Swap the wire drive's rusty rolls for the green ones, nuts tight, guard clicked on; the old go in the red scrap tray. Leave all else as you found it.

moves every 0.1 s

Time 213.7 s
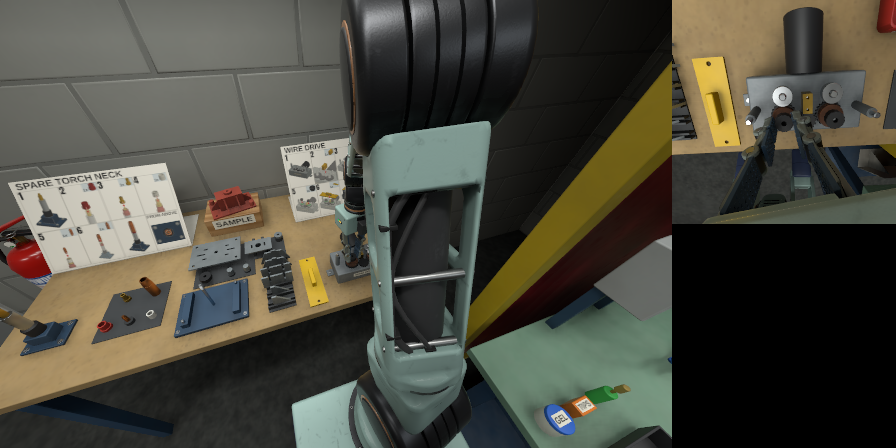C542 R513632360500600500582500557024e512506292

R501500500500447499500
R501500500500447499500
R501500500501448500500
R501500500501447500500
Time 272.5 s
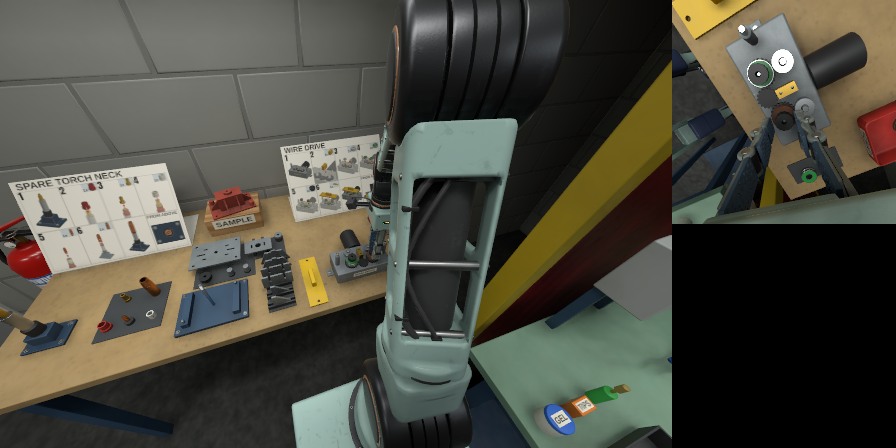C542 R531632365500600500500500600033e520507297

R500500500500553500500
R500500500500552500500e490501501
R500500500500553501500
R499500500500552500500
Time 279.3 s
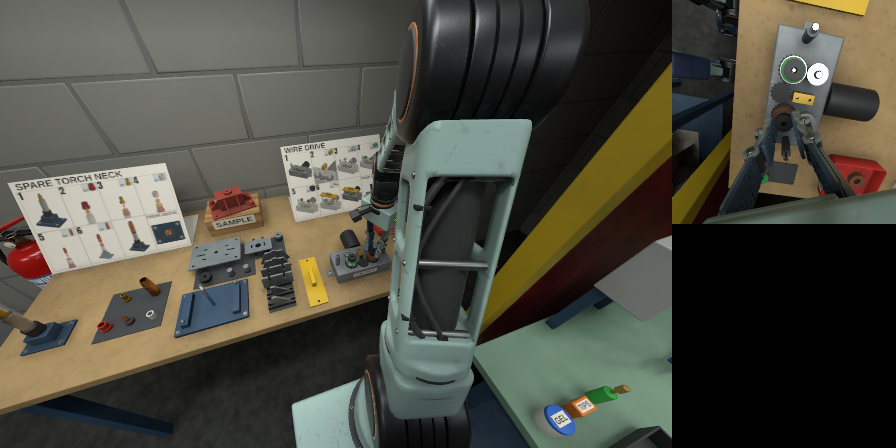C542 R530632365500600500425500567024e523507297

R501498499500459500500e501500499
R501498499500480500500
hold
hold
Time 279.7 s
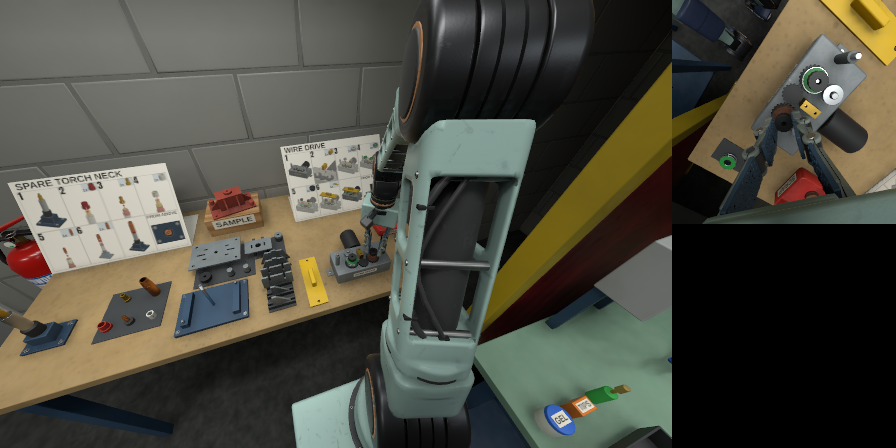C542 R530632365500600500406500534024e524507297

R501498499500500500510
R501498499500500500509
R501499499
hold
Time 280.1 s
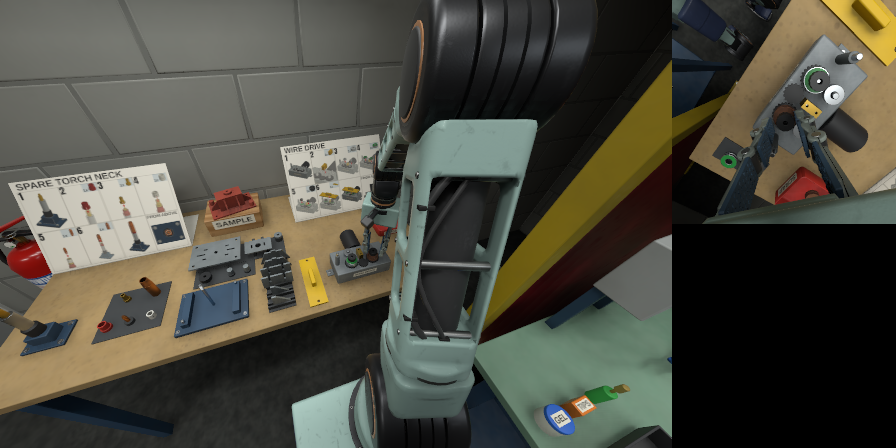C542 R531632365500600500406500534033e524507297

R500501500500504500500
R500500500500523500500
R500500500500542500500
R499500500500551500500
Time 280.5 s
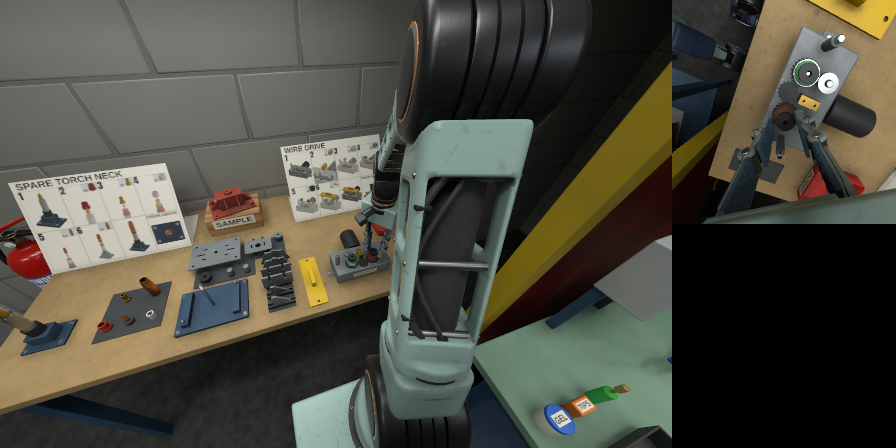C542 R531632365500600500422500563033e523507297

R500500500500552500500
R500500500500553500500
R500500500500552500500
R500500500500553500500
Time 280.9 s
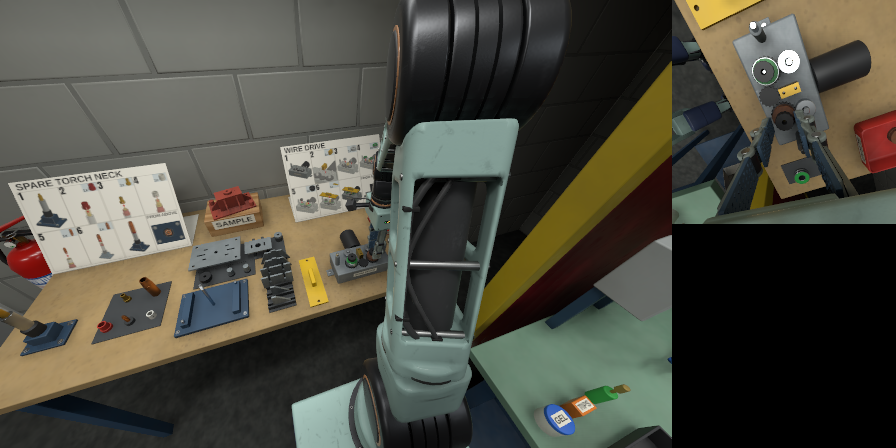C542 R531632365500600500490500600033e520507297

R500500500500553501500
R500500500500552501500
R500500500500552500500
R500500500499553500500e489501502
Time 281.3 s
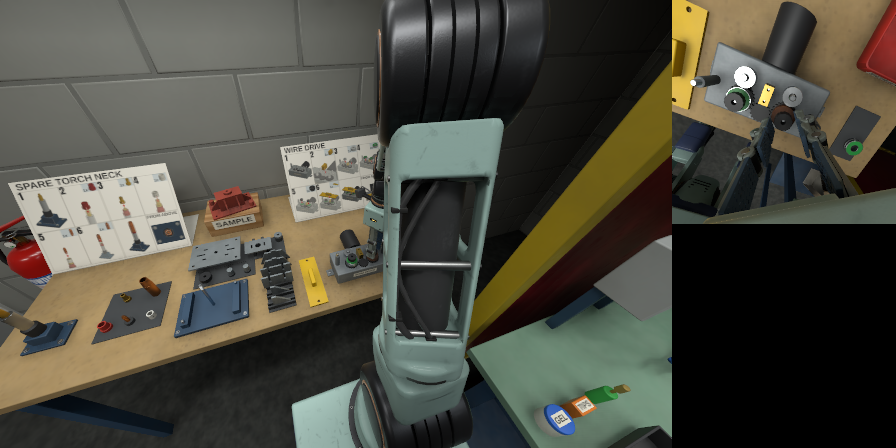C542 R531632365500600500565500576033e517507297

R500500500499553500500
R500500500500552500500
R500500500500553500500
R500500500500553501500
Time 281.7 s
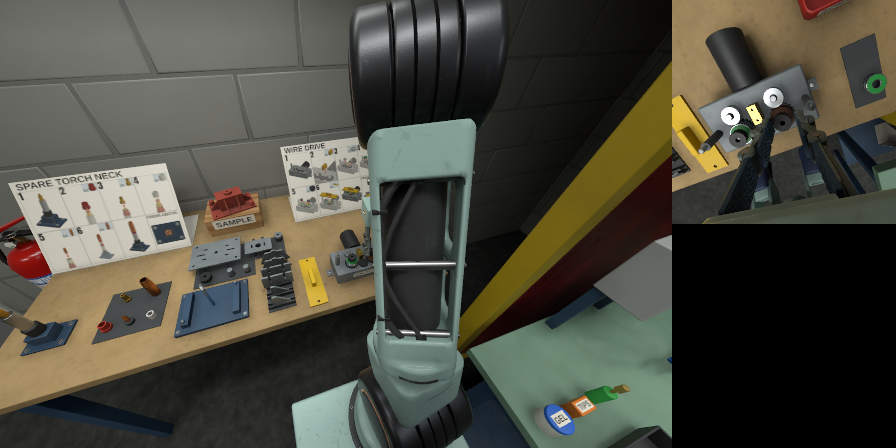C542 R531632365500600500600500506033e513508298

R499500501500552500500
R500500500500553500500
R500500500500552500500e486503501
R500500500500553501500
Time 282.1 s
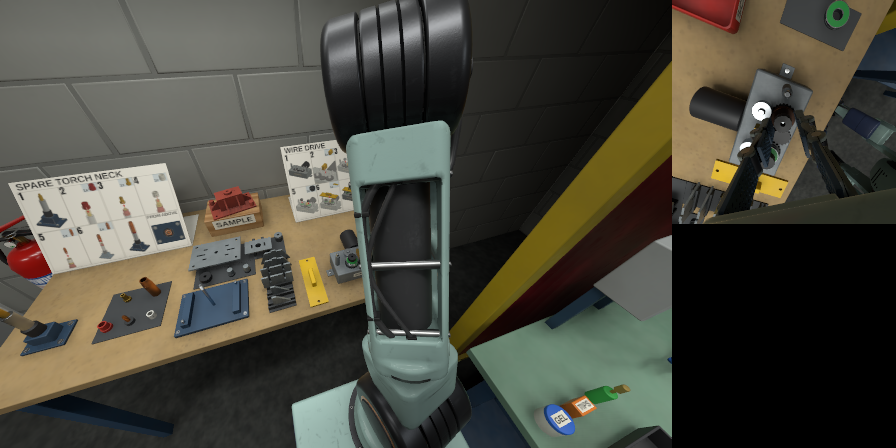C542 R531632365500600500574500433033e508509298

R499500500500553500500
R500500500500552500500
R500500500500552500500
R500500500500552501500
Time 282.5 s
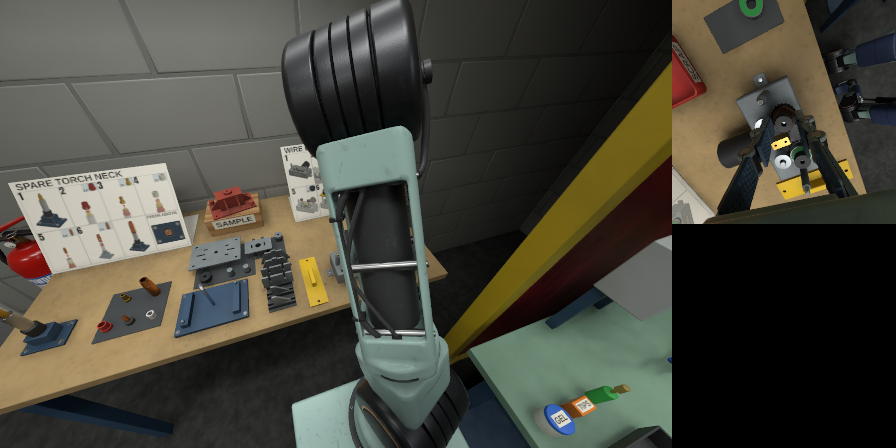C542 R531632365500600500504500400033e503511299

R500501500500553501500e480508504
R500501500500552500500
R499500500499553500500
R500500500499553500500
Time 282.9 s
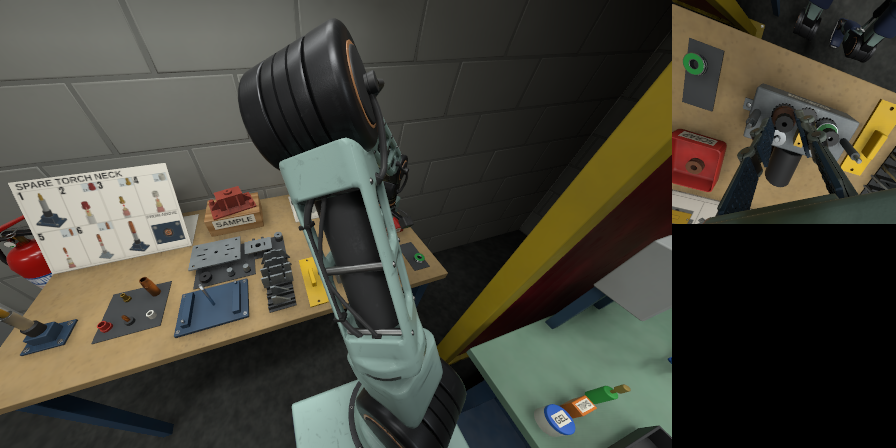C542 R531632365500600500431500428033e494514301

R500500500500552500500
R500500500500552500500
R500501500500552500500
R500501500500552500500
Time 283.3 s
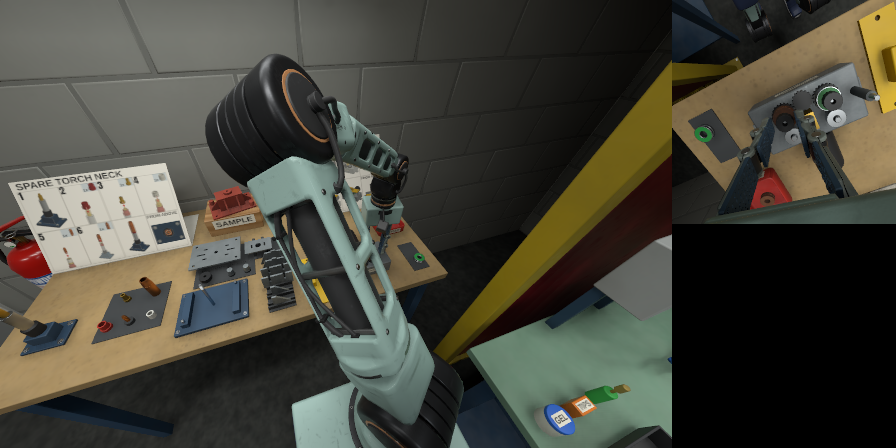C542 R531632365500600500400500499033e484520303

R500500500500549500500
R500500500500530500500
hold
hold
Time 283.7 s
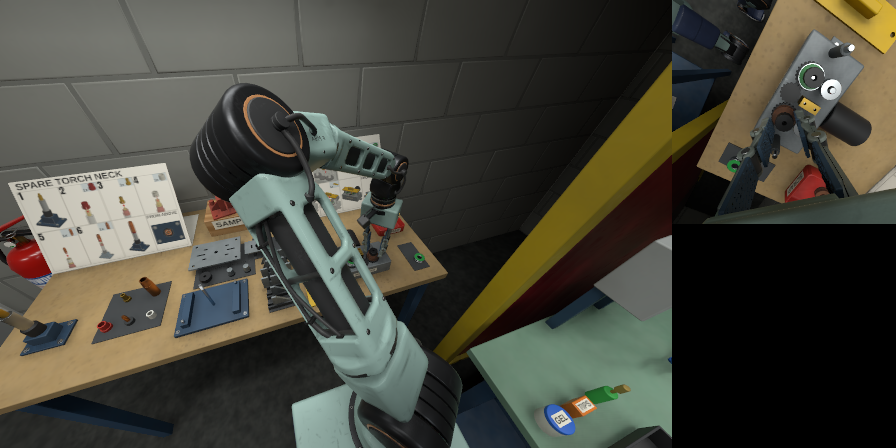C542 R531632365500600500410500544033e478525305

hold
R500500500500500500467
hold
hold
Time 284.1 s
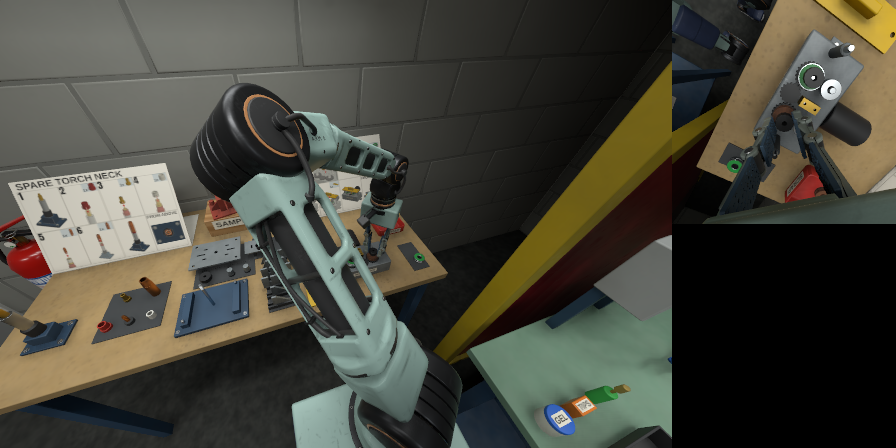C542 R531632365500600500410500544027e478525305

hold
hold
hold
R501500500500488500500
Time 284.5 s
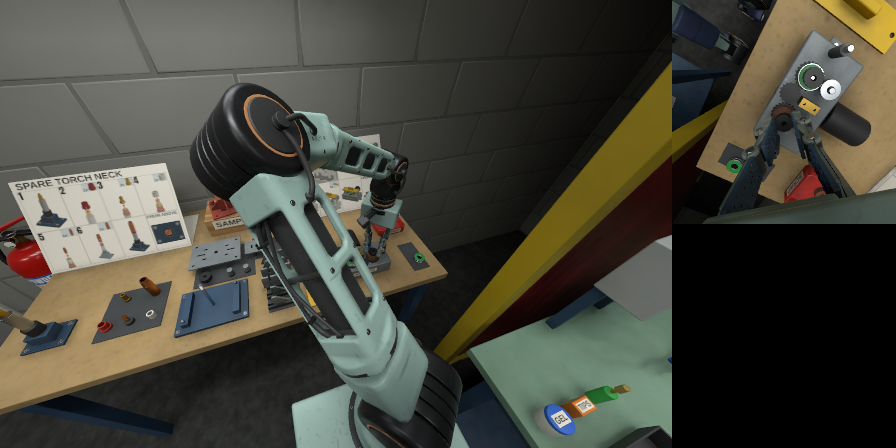C542 R531632365500600500409500542024e478525305

R501500499500467500500
R501500499500453500500
R501500499500448500500
R501500499500447499500
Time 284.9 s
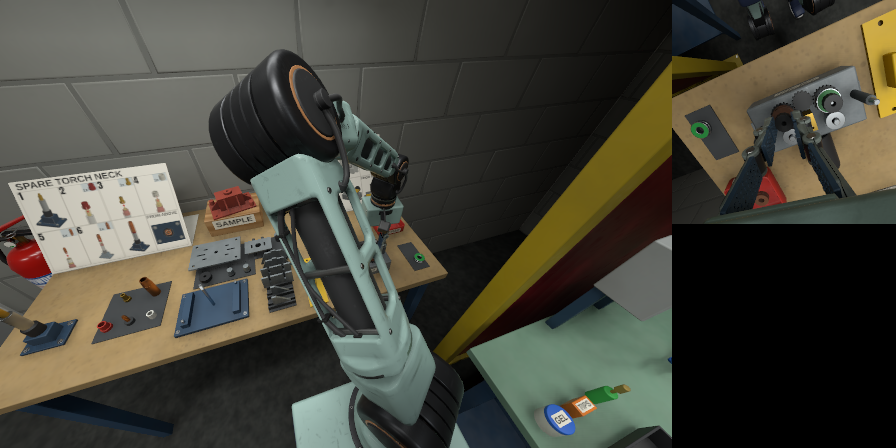C542 R530632365500600500401500484024e486518303

R501500499500447499500
R501500499500447499500e520489496
R501500499500446500500
R501500499500447500500
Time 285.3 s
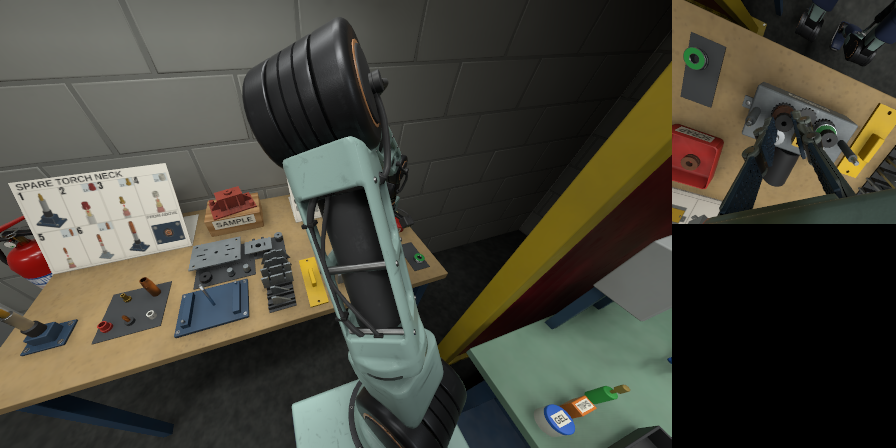C542 R530632365500600500451500413024e496513301

R501500499500447499500
R501500499500446499500
R501500499500447500500
R501500500500447500500
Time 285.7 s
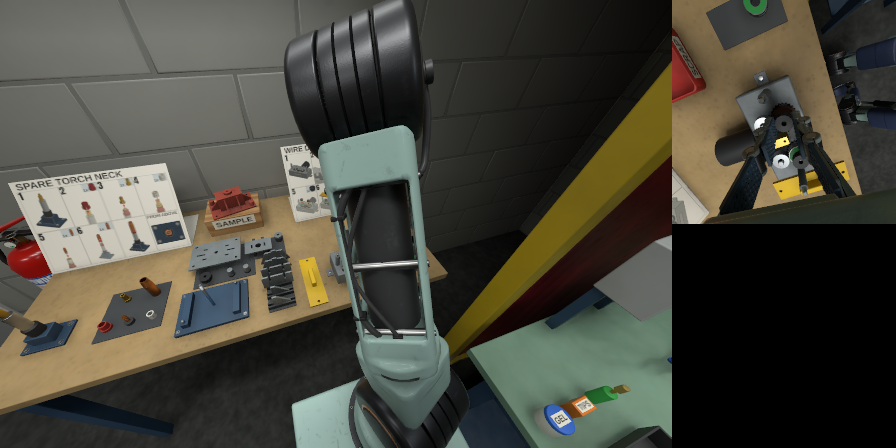C542 R530632365500600500518500402024e504510299

R501500500500446500500
R501500500500447500500
R501500499501447500500
R501500499501447500500
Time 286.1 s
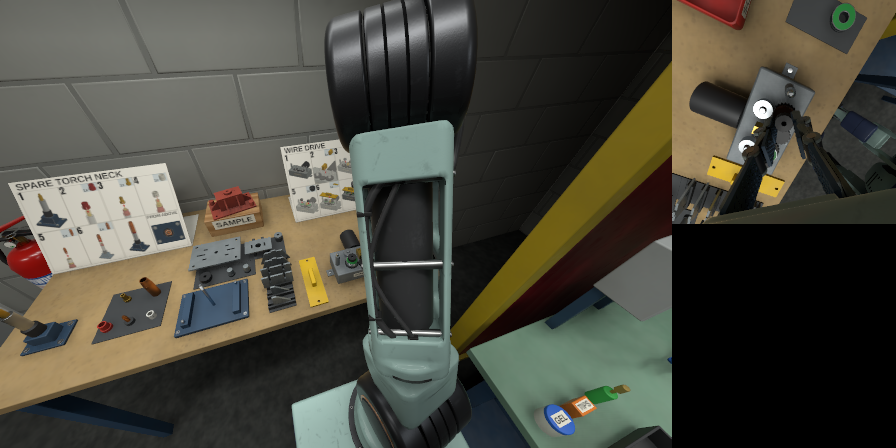C542 R530632365500600500584500445024e510509298

R501500500500447500500
R501500500500447500500
R501500500500447500500e506499499
R501500500500447499500
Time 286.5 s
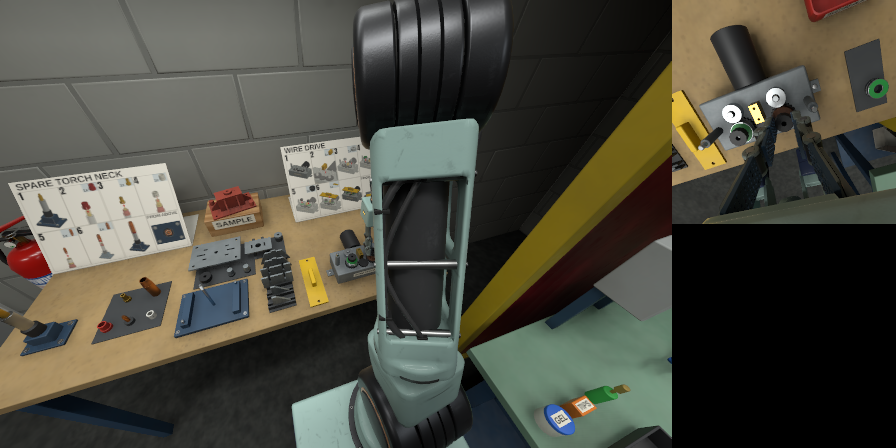C542 R530632365500600500595500531024e514508298

R501500500500447499500
R501500500500447500500
R501500500500448499500
R501500499501447499500
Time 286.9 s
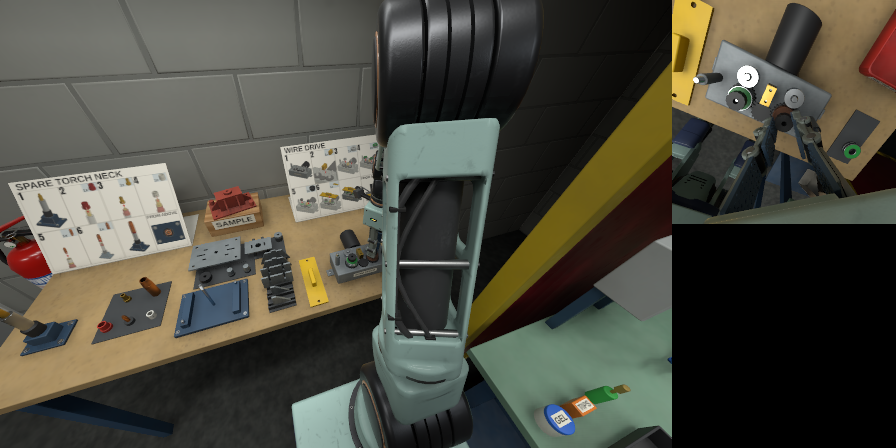C542 R530632365500600500544501590024e518508297

R501500499501447500500
R501500499501448500500
R501500499500448499500
R501499499500447499500
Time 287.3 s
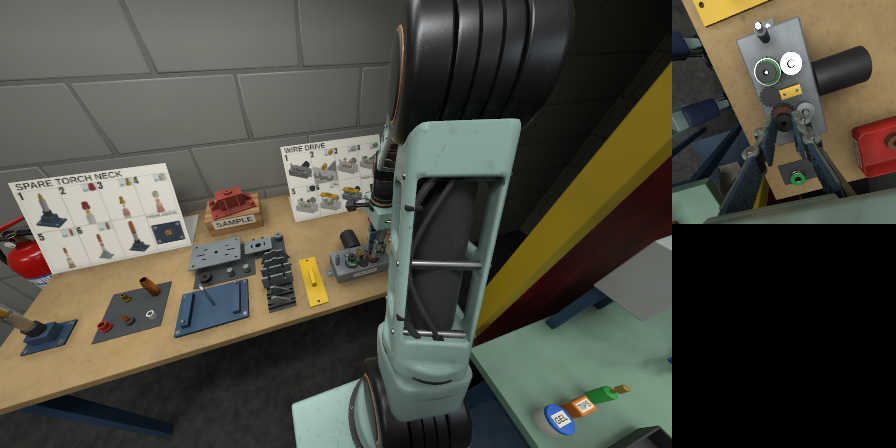C542 R530632365500600500466500594024e521507297

R501499499501447499500
R501499499501447500500
R501498499500448500500
R501498499500459500500
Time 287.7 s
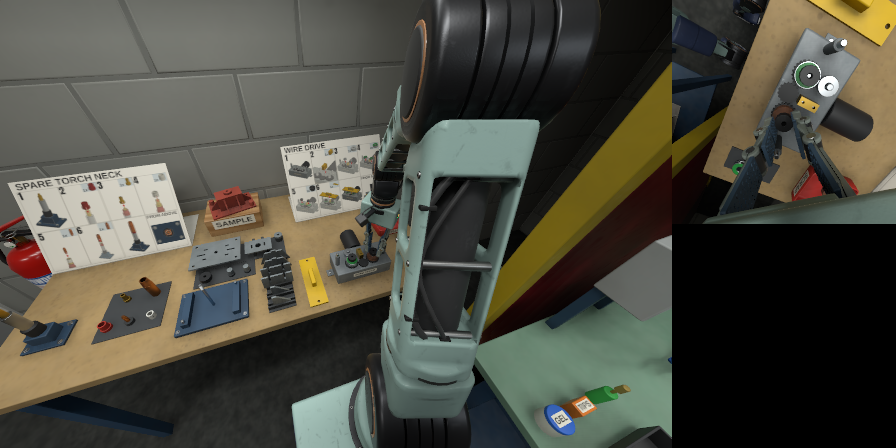C542 R530632365500600500410500544024e524507296

R501498499500480500500
R501499499500495500500
hold
hold
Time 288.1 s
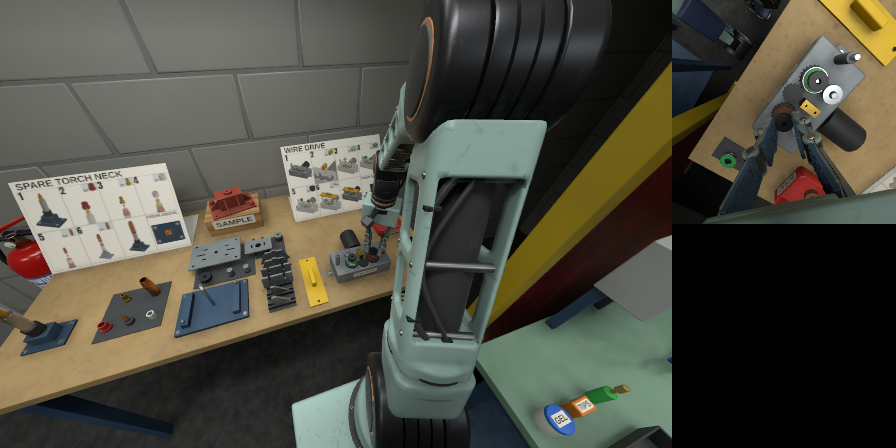C542 R530631365499600500406499534024e525507296

R501493499500506499500
R501486498500513500500
R502481496500524500500
R502481495500534500500
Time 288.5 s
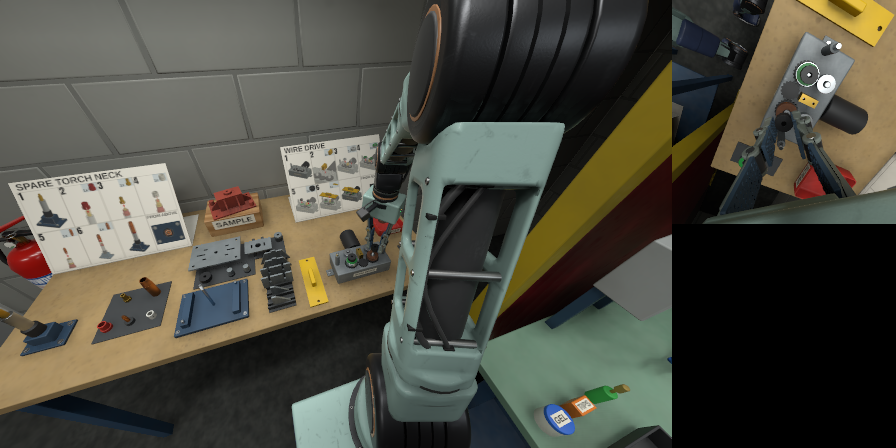C542 R531625364500600501418500557024e524506292

R502486492499542500500
R503492489499548501500
R504500489500549501500
R503505488500549500500
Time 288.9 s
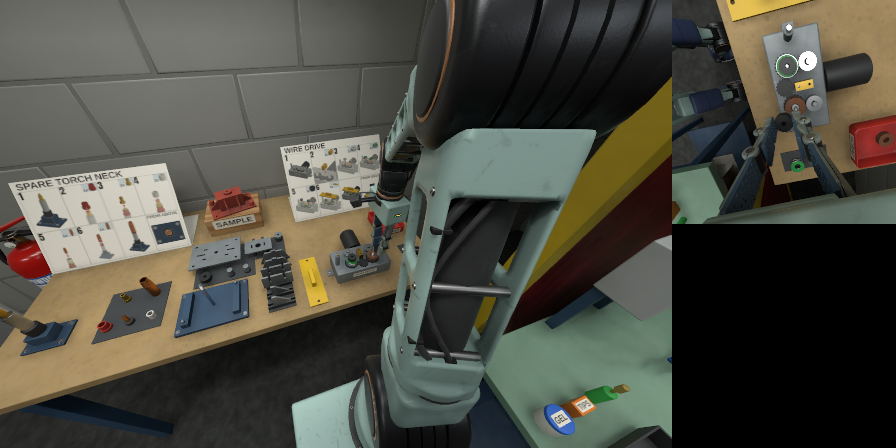C542 R532623359500600501475499597024e523504287

R503510488499549500500
R504514488499549500500
R505518488499549500500
R504522488500549500500
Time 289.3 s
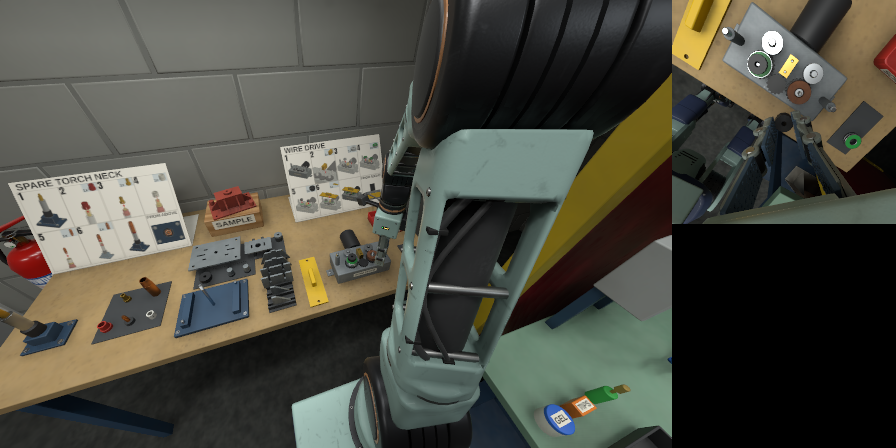C542 R534630354500600500547500588024e523504287

R503527489500549500500e493503511
R503532490500548500500
R502534493500541500500
R502532495500532500500
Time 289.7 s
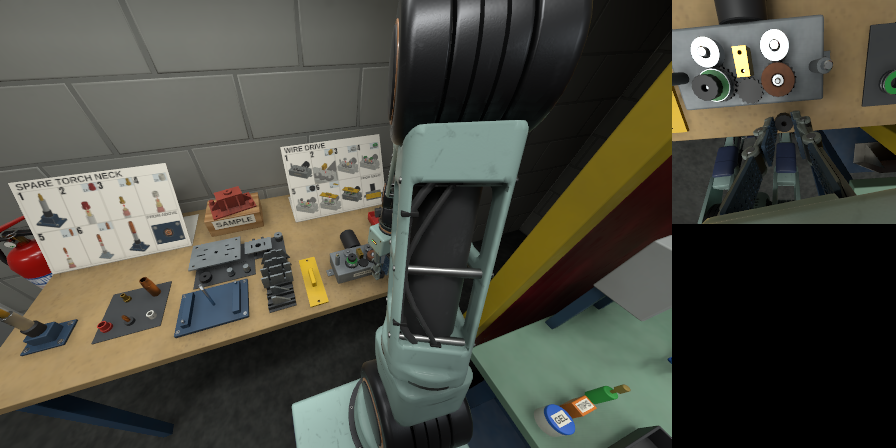C542 R535644350500600500591500541024e520506294

R501525497500519500500
R501516500
R501508500501501500500
hold
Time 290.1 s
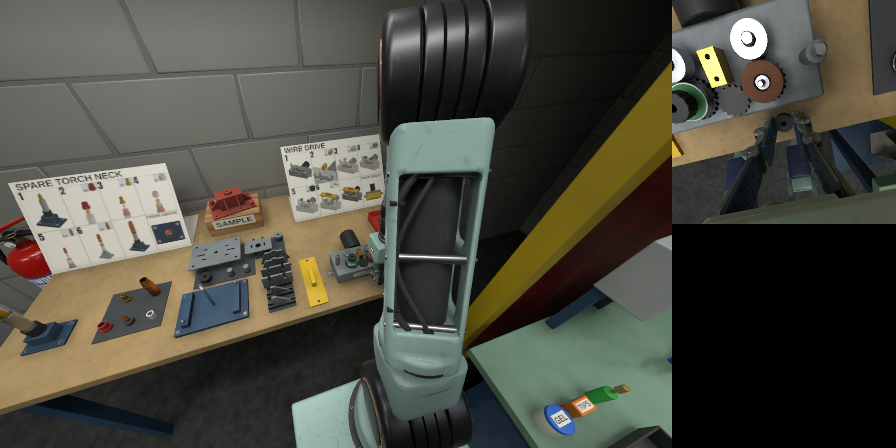C542 R535650350500600500595500530024e519509300

R500501500500500500500
hold
R500501500500500500518
hold
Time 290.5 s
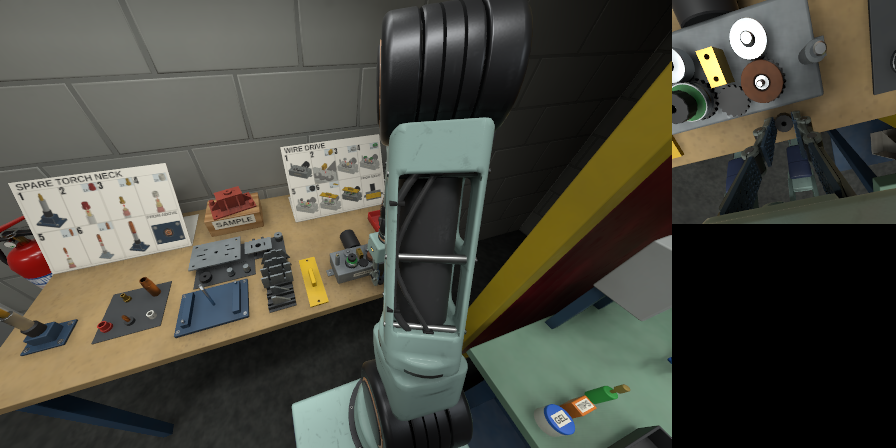C542 R535650350500600500596500530029e519509300

hold
hold
R499497500
R499488500
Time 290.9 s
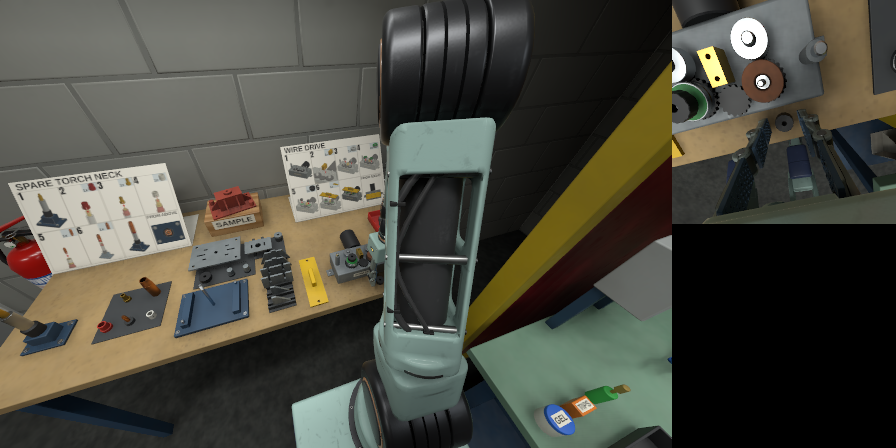C542 R535650350500600500595500530042e519509300

R499476502
R498465507
R496462512500501500500
R494470518
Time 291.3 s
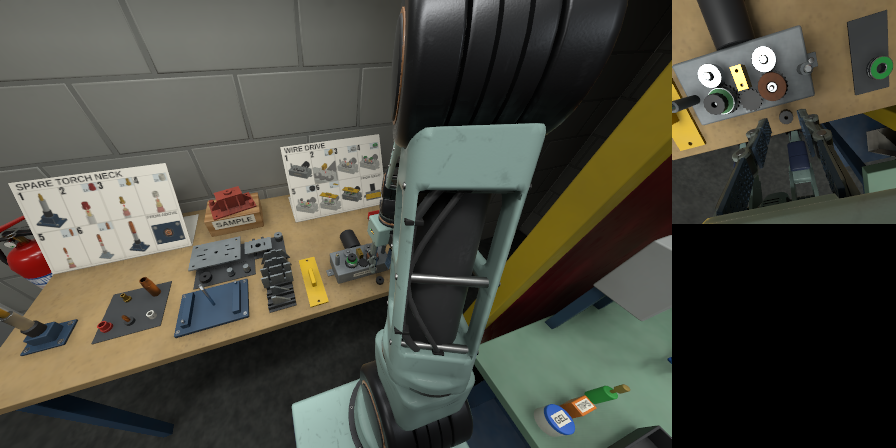C542 R534634354500600501596500529042e520505291

R493482522499502500500
R493498522
R494508520
R496512513500501500500
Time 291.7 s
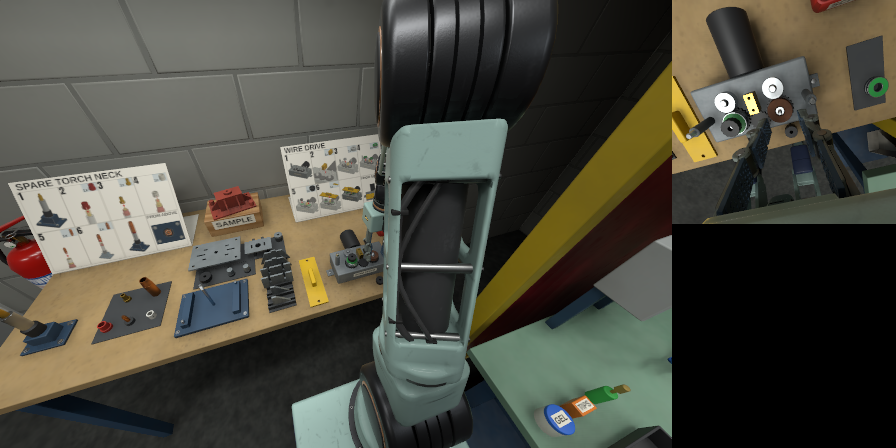C542 R532634362500600499596500527042e518507296

R498511506
R499507501
R500502500
hold
